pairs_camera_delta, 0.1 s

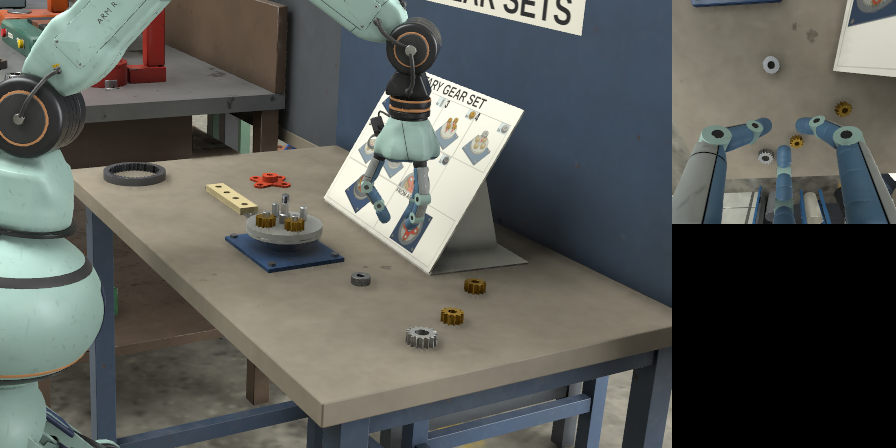R 98 -13 1595, -5 95 32, 100 6 -4, 33, tips 0 -25 146, 21 12 146, -21 12 146. Base. Camera 619, 5 -95 -32

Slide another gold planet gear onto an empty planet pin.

position x=+38 y=+18 z=-33 rotation rx=-0.3 ry=+1.0 rz=+0.1 grip=-1 thumb thumb_x=+0 thumb_y=+0 thumb_z=+0 index index_x=+0 index_y=+0 index_z=+0 middle middle_x=+0 middle_y=+0 middle_z=+0
